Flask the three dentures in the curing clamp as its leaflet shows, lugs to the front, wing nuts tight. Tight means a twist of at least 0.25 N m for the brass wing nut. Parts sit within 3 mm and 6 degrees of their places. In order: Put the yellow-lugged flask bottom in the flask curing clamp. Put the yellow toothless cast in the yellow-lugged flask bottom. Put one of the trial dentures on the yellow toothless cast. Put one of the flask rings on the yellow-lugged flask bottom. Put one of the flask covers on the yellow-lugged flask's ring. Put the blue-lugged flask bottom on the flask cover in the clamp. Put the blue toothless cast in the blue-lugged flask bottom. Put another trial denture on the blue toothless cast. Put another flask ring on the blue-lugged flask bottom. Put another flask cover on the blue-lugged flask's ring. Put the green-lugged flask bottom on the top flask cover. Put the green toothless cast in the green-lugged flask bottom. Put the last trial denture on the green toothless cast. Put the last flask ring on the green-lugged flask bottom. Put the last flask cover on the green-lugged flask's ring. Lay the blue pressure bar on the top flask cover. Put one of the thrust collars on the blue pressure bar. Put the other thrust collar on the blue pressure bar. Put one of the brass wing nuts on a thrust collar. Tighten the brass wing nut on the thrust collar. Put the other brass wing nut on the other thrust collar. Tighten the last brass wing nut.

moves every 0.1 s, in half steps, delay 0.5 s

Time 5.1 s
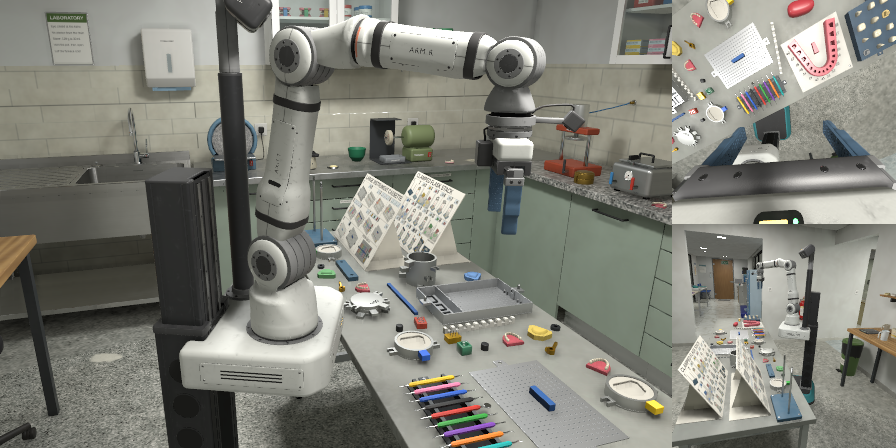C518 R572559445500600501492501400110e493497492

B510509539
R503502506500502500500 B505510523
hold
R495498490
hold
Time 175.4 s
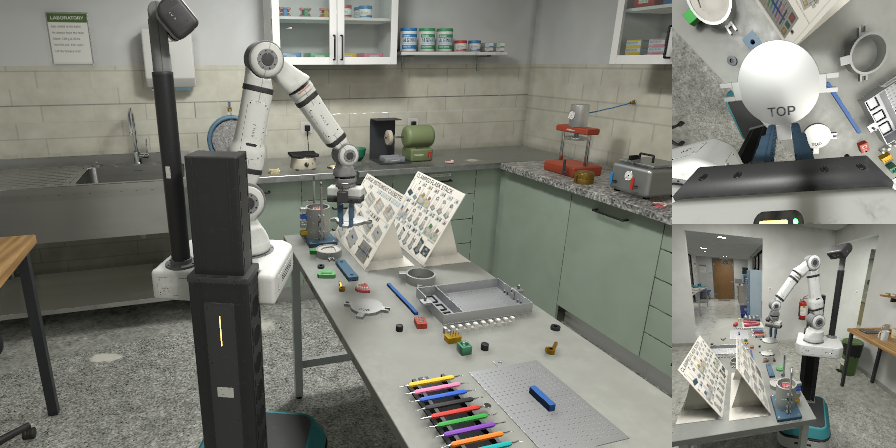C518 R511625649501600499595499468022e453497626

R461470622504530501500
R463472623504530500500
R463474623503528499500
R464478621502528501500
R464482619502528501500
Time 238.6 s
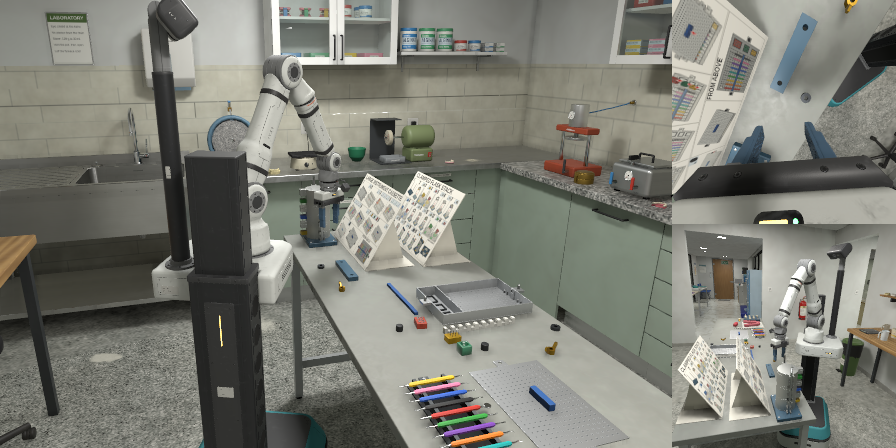C518 R499643693499600500428500431058e466507654

R510520489
R503506497501502498500
hold
hold
hold
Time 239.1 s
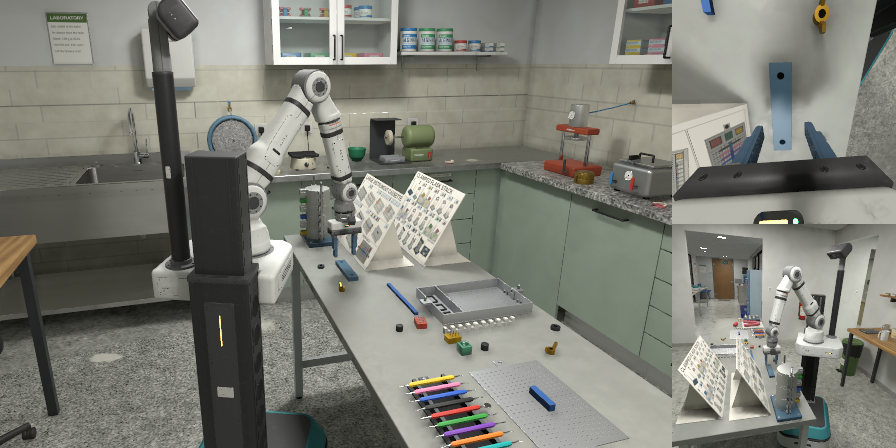C518 R512663674499600500405500468058e487517656

R498518499500500500492
R497536497
R497542497
R498538499
R498528499500502500500
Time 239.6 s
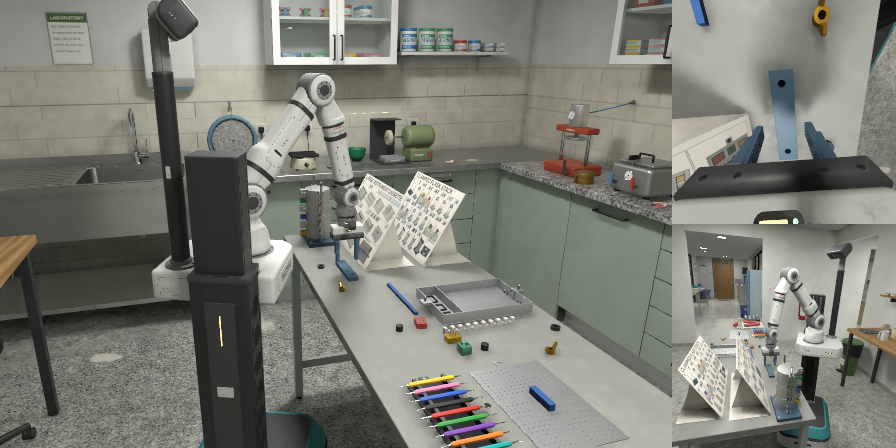C518 R513666673500600500404500472058e489519656

R500520500
hold
hold
R500498500500500500460
R500500500500500500460
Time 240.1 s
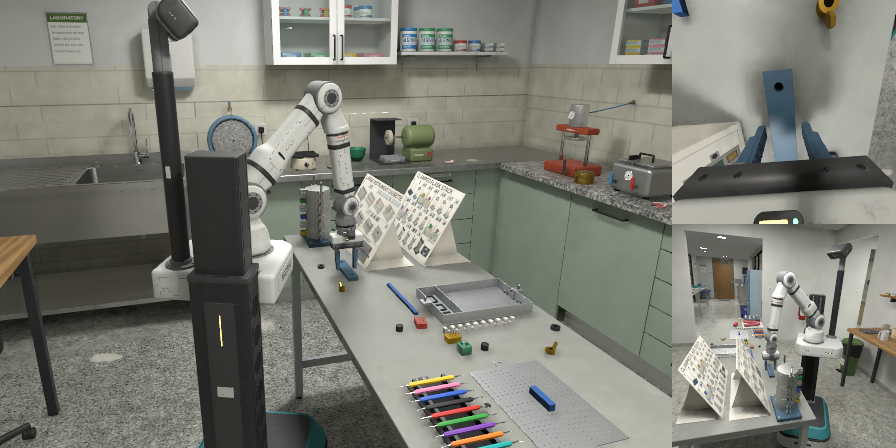C518 R513675673500600500404500473050e494525660

R500500500500498500460
R500500500500498500460
R500500500500500500463
hold
hold
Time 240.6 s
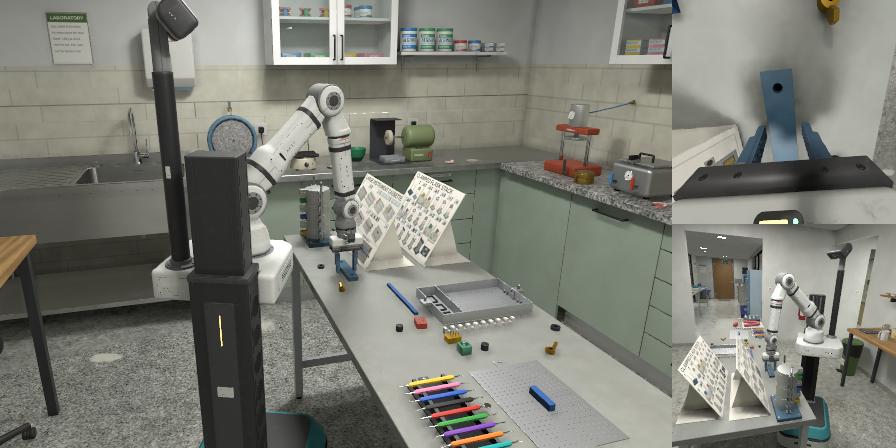C518 R513676673500600500404500473049e496527661

hold
R500478500
R498454499
R493436506
R484428515
R470420536
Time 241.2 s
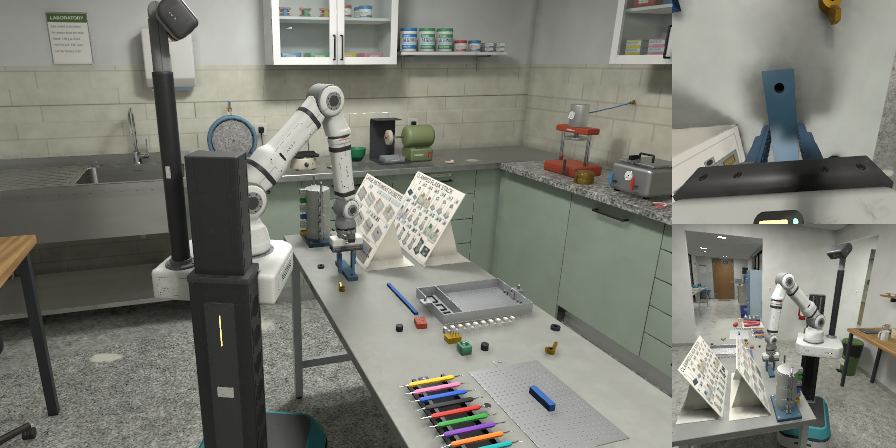C518 R513676673500600500404500473036e496527661

R453416551
R445414563
R444412571
R446414578
R447416581
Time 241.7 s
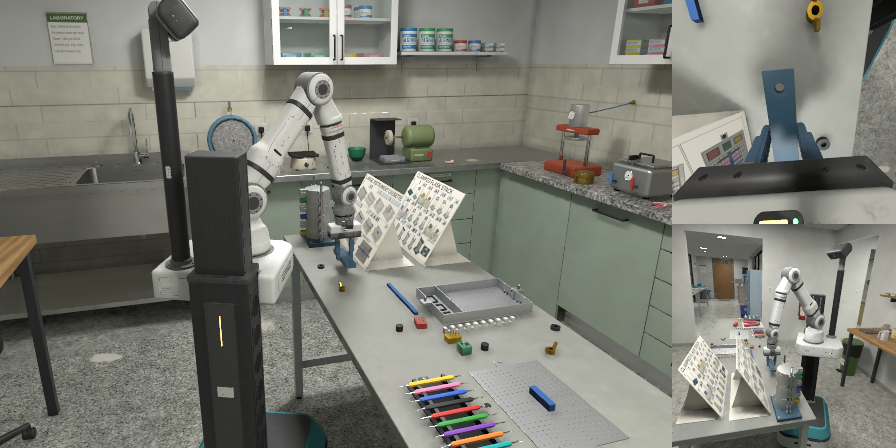C518 R511663675500600500404500473036e487518657

R451420586
R454422590
R456426595
R458428597
R462432601
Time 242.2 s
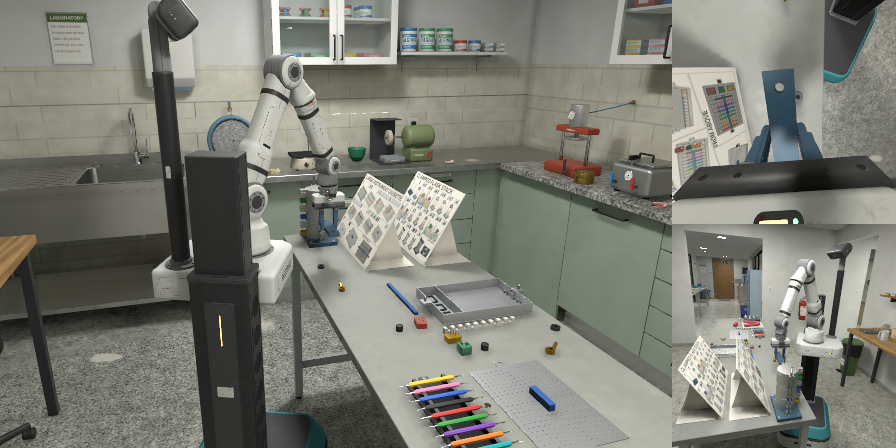C518 R496641693500600500404500473036e465506653

R468436603
R473442607
R477448609
R481454610
R488462608
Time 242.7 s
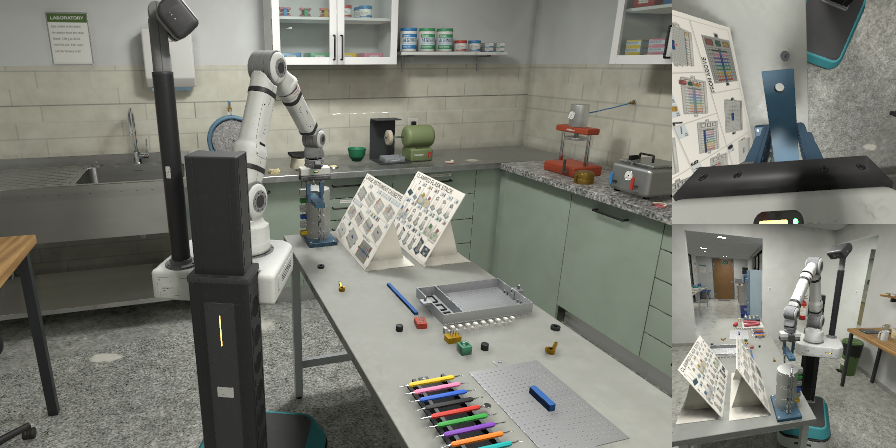C518 R484622717500600500404500473036e453503653

R496472603
R502480592
R504488563
R504496536
R503496516
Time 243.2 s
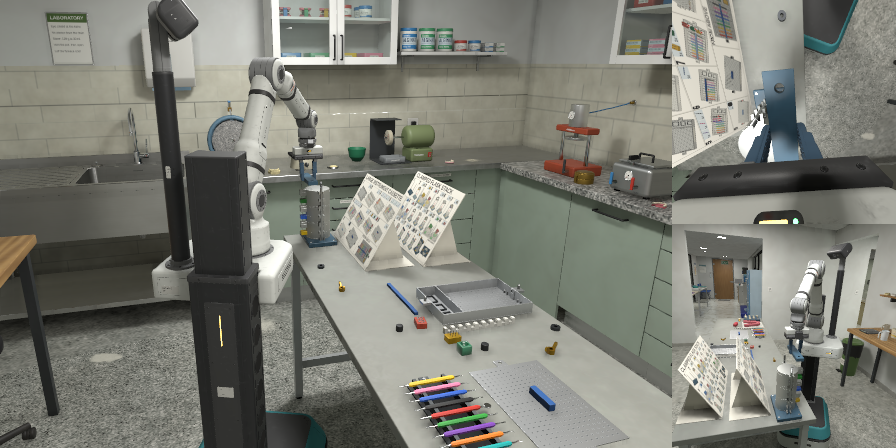C518 R477608746500600499404500472036e451508665

R501494509
R500496504
hold
hold
hold
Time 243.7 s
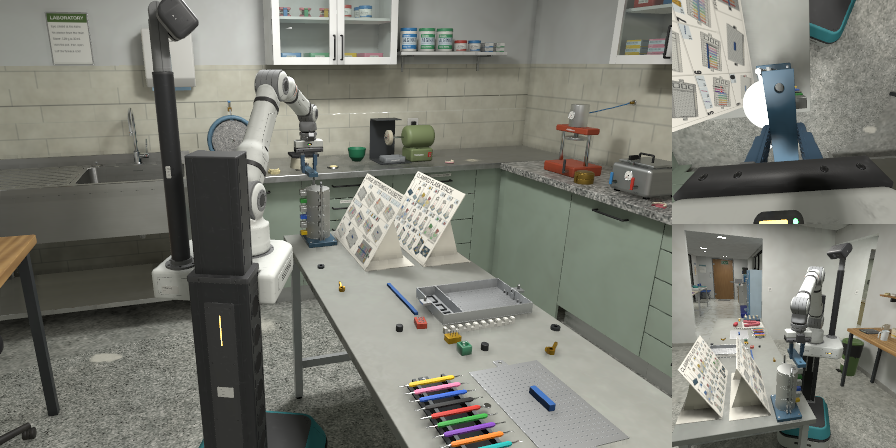C518 R477606764500600500404500472036e453517679

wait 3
R515500488
R531506480
R539508476
R534508478497500501500
R520510486
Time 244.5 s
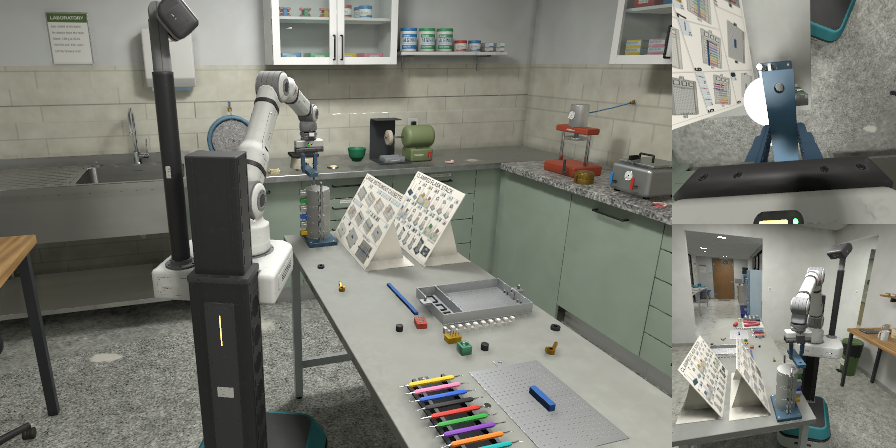C518 R477606765500600500404500472036e453518680

R508514495
R501514498
R500512500
hold
hold
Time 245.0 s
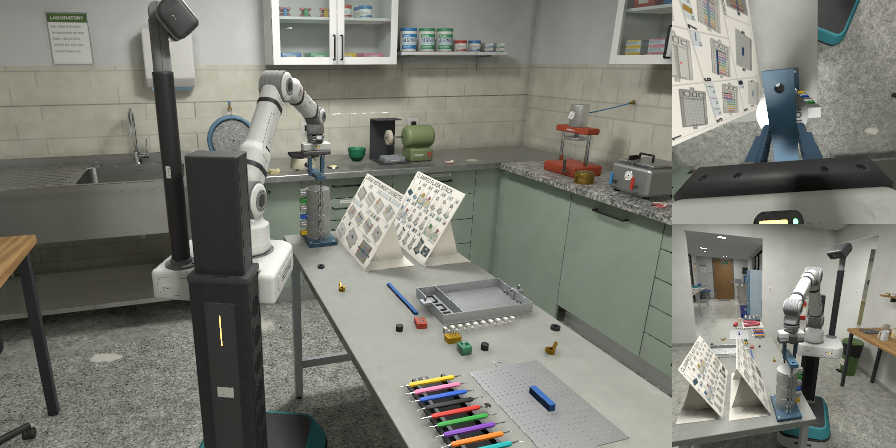C518 R485608760499600499404499472036e456518678

R499494497
hold
hold
hold
R501510498
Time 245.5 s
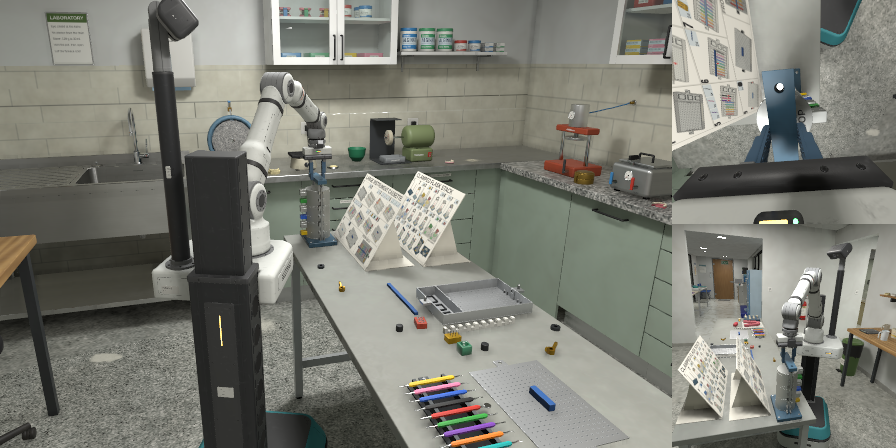C518 R485612760499600499404499472036e457519680

R501526498
R500532500
R498526499
R499518497
R499510497
R500502500
hold
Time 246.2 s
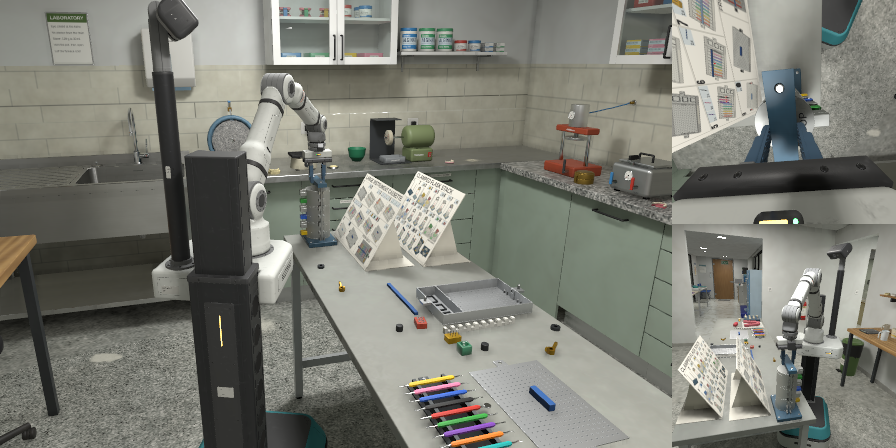C518 R486616760499600499404499472036e457520680

hold
R500498500
R500500500500498500514
hold
hold
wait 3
